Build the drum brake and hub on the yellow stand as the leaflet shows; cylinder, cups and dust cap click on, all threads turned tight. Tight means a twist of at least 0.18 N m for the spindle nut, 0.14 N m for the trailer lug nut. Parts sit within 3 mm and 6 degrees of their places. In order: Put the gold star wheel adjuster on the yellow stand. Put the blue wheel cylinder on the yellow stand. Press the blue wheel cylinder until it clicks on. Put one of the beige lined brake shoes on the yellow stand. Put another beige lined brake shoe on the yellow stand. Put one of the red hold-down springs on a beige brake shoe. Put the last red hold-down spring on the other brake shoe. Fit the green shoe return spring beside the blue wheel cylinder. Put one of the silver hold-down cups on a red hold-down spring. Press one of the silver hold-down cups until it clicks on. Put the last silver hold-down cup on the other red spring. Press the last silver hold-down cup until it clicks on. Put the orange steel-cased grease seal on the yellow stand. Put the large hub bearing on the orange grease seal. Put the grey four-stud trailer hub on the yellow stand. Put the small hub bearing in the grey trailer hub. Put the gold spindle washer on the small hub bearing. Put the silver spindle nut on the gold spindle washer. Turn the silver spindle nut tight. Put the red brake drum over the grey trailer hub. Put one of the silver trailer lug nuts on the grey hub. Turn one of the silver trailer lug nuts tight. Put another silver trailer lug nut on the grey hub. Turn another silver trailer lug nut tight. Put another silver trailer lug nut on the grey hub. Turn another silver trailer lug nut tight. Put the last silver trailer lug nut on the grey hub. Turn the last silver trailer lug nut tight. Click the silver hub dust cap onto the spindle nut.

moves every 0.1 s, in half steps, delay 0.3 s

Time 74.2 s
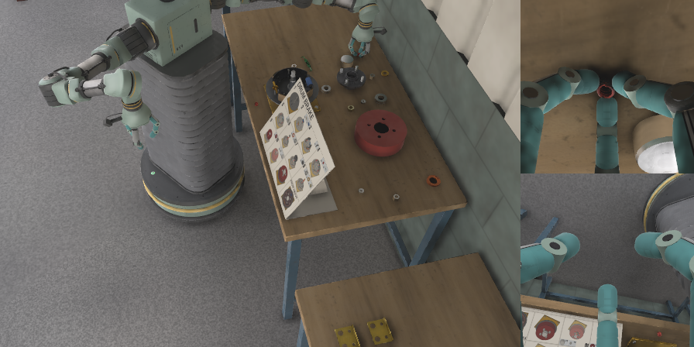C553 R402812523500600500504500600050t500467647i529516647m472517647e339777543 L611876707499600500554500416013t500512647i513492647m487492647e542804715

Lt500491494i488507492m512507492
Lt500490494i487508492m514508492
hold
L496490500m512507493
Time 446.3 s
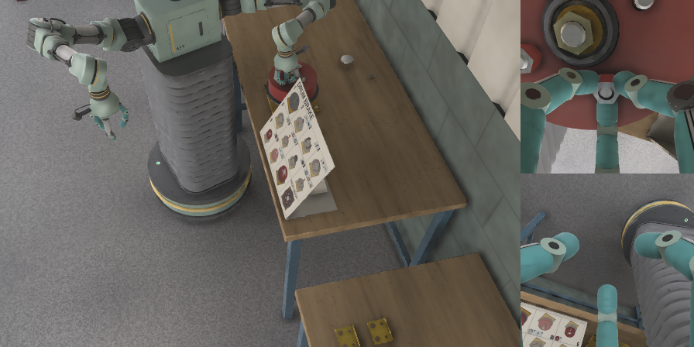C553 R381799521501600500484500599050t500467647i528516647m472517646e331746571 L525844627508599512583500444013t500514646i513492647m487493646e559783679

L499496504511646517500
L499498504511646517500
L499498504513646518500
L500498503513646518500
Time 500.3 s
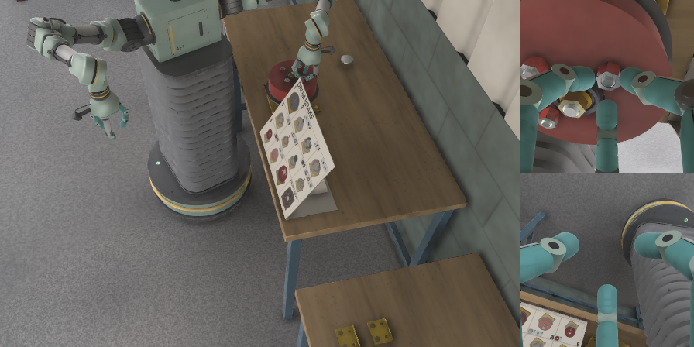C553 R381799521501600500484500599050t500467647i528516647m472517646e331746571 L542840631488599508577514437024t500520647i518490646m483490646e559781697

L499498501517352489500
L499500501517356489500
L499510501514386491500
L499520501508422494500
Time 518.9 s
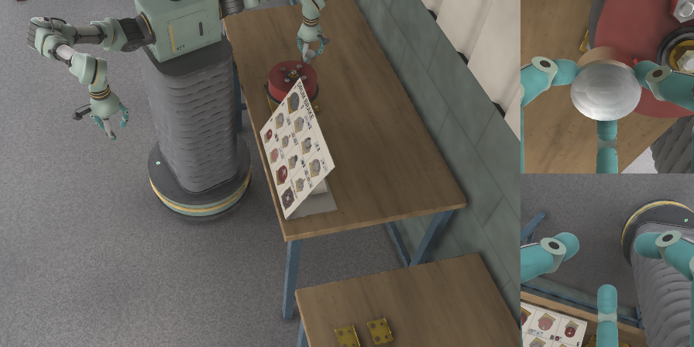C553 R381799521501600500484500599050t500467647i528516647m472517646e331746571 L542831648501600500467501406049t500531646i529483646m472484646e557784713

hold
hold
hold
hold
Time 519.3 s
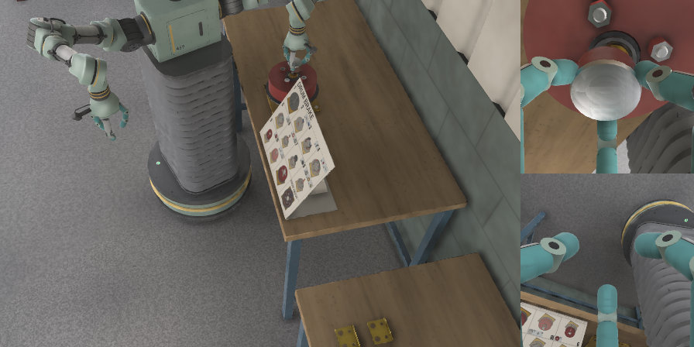C553 R381799521501600500484500599050t500467647i528516647m472517646e331746571 L532832638500600501469501405049t500531646i529483646m472484646e558781703

hold
hold
hold
L501498501
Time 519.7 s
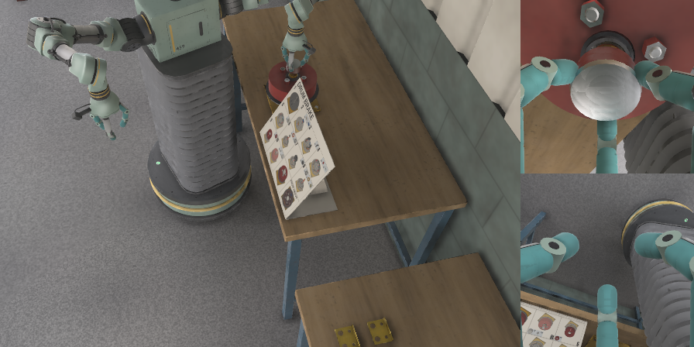C553 R381799521501600500484500599050t500467647i528516647m472517646e331746571 L531832638500600500470500405049t500531646i529483646m472484646e558781702

hold
hold
hold
L499504501
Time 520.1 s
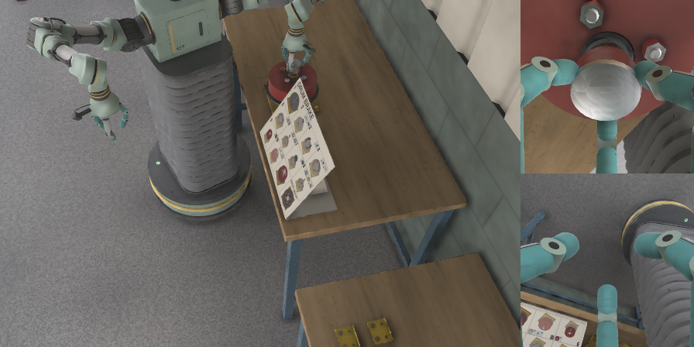C553 R381799521501600500484500599050t500467647i528516647m472517646e331746571 L531832638500600500470500405049t500531646i529483646m472484646e558781702

L497512500
L497524500
L499532501
L499536501
L499532501
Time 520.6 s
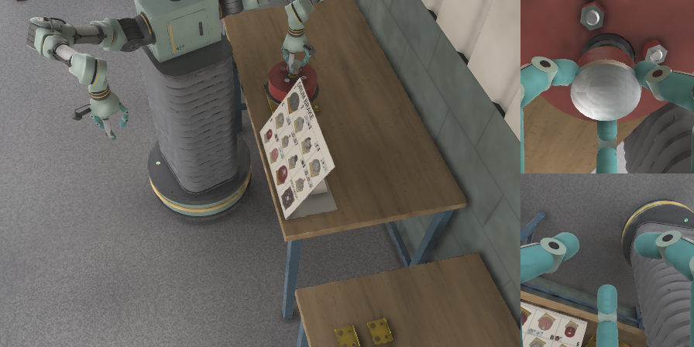C553 R381799521501600500484500599050t500467647i528516647m472517646e331746571 L531834637500600500470500405049t500531646i529483646m472484646e558782702

L499520501
hold
hold
hold
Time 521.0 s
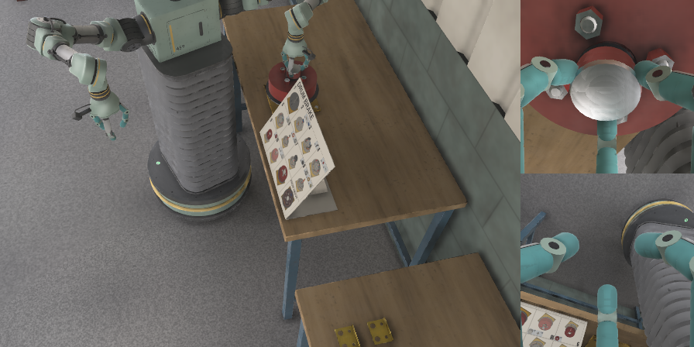C553 R381799521501600500484500599050t500467647i528516647m472517646e331746571 L531839637500600500470500405049t500531646i529483646m472484646e559784702

L500508503t500463479i456525467m542526469
L500518503t500459475i452528460m546528462
L500526503t500459475i452528460m547528461
L500532503i453529460
L500532503t500460475i453529461
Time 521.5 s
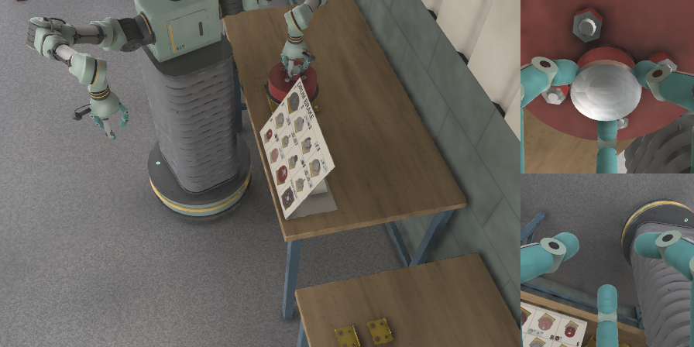C553 R381799521501600500484500599050t500467647i528516647m472517646e331746571 L531841637500600500470500405048t500531646i528483646m472484646e559785702

hold
L501530504
hold
hold
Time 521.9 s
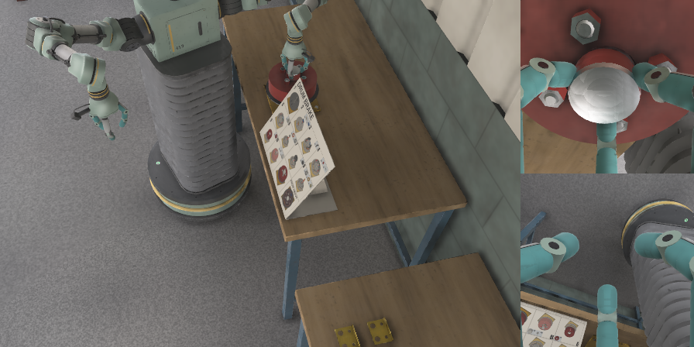C553 R381799521501600500484500599050t500467647i528516647m472517646e331746571 L531842637501600499470499405047t500529645i528482645m472483645e559785702

hold
L501518504
L501508504
L501500504
L501492504
hold
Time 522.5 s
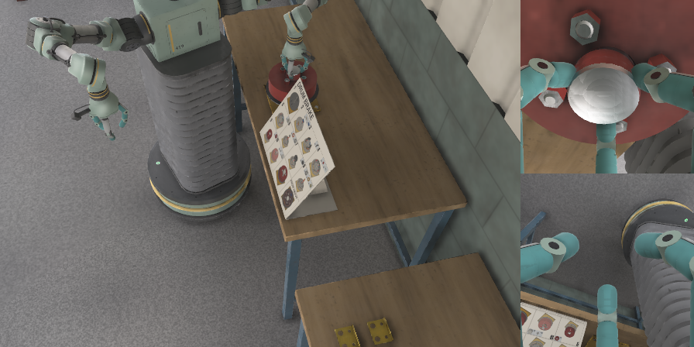C553 R381799521501600500484500599050t500467647i528516647m472517646e332746571 L531842637501600500470500405047t500529645i527481645m472483645e559785702

hold
hold
L500492503t500469484i461524474m540523474
L500490503t500488496i485509495m516509495
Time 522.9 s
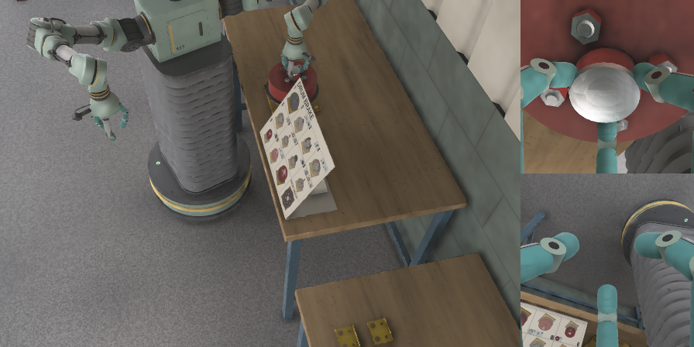C553 R381799521501600500484500599050t500467647i528516647m472517646e331746571 L531841637500600500469500405048t500529645i527482645m471483645e559785702

L500482503t500501500i500500501m500500501
L500472503t500501500i501499500m499499500
L499458501t500501499i502498499m498498499
L499446501t500502499i502498499m498499499
L501432504t500513501i511495500m490494500
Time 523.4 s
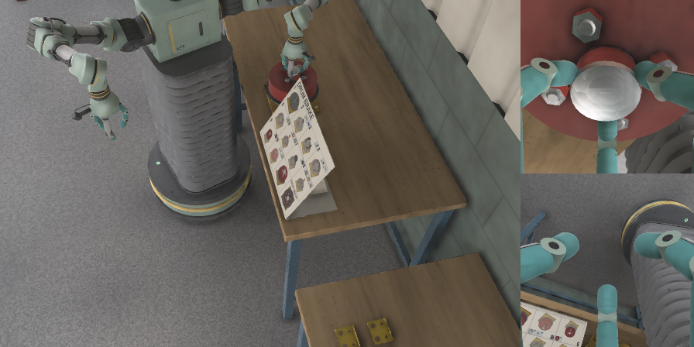C553 R381799521501600500484500599050t500467647i528516647m472517646e331746571 L531841637500600500470500405051t500532646i529482646m470483647e559785702

L507418510t500521502i518491501m483491501
L520416528t500527502i523489501m478488501
L537422548t500527500i524487500m476487500
L553438566t500527499i524487499m476486499
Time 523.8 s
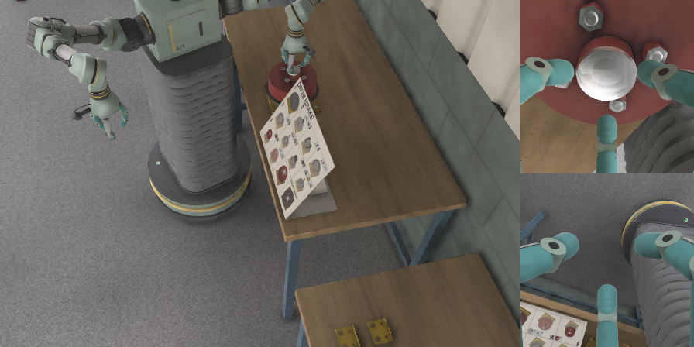C553 R381799521501600500484500599050t500467647i528516647m472517646e331746571 L532831638500600500470500405067t500541646i535478646m464479646e558780702

L561454577t500516500i517490499
L566470582t500510499
L566478579t500504500
L558484569
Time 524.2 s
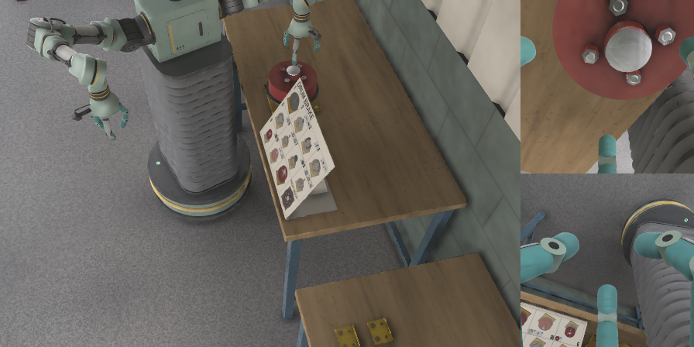C553 R381799521501600500484500599050t500467647i528516647m472517646e331746571 L538818645500600500470500405136t500576647i566462647m434462647e556779713

L546486556
L527490535
hold
hold
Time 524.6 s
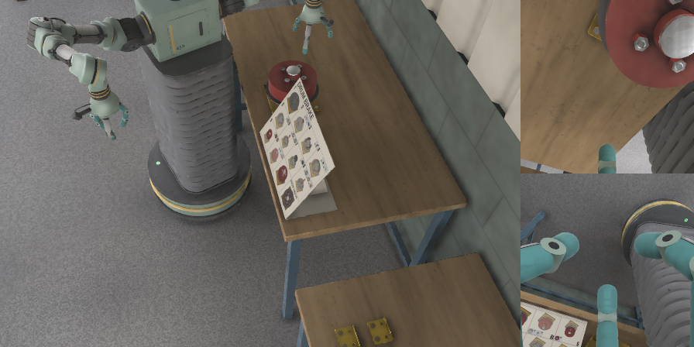C553 R381799521501600500484500599050t500467647i528516647m472517646e331746571 L548815657500600499470499405142t500582647i571459646m429459646e554783722

hold
hold
hold
hold
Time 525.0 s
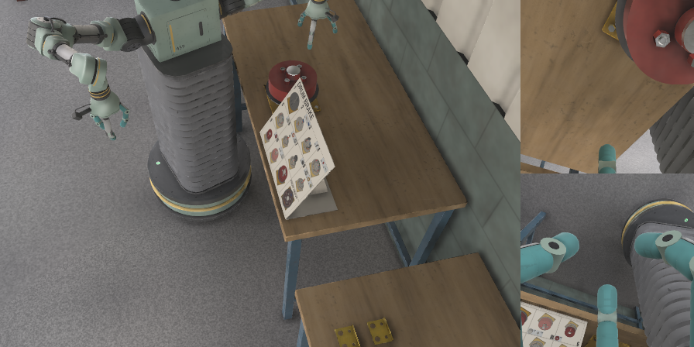C553 R381799521501600500484500599050t500467647i528516647m472517646e331746571 L552814661500600500470500405142t500582647i571459646m429459646e553785725

L496498504
hold
hold
hold
hold
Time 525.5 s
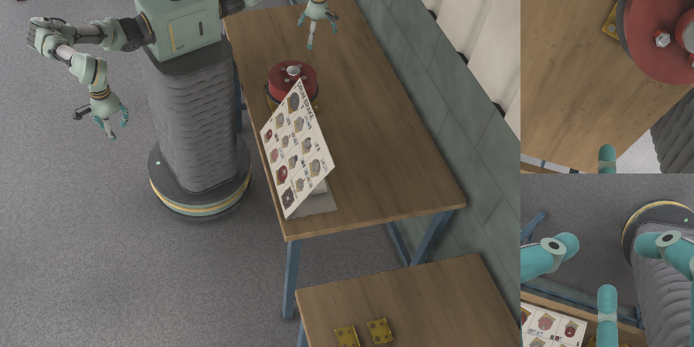C553 R381799521501600500484500599050t500467647i528516647m472517646e331746571 L552814661500600500470500405142t500582647i571459646m429459646e553785725

hold
hold
hold
hold
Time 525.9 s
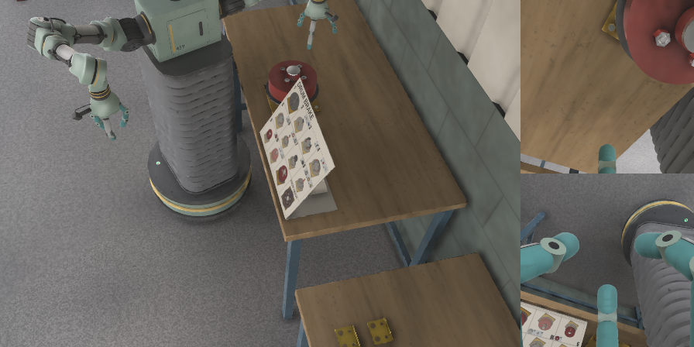C553 R381799521501600500484500599050t500467647i528516647m472517646e331746571 L552814661500600500470500405142t500582647i571459646m429459646e553785725

hold
hold
hold
hold
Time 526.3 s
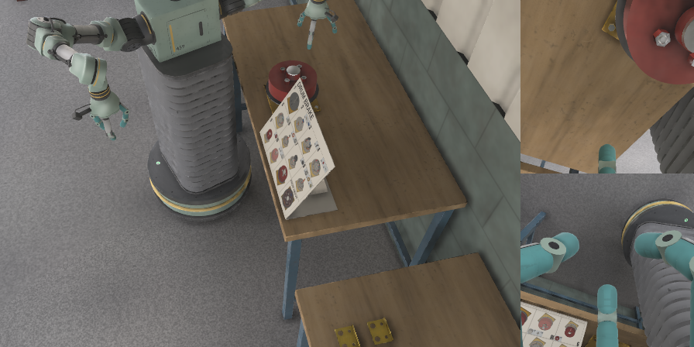C553 R381799521501600500484500599050t500467647i528516647m472517646e331746571 L552814661500600500470500405142t500582647i571459646m429459646e553785725

done
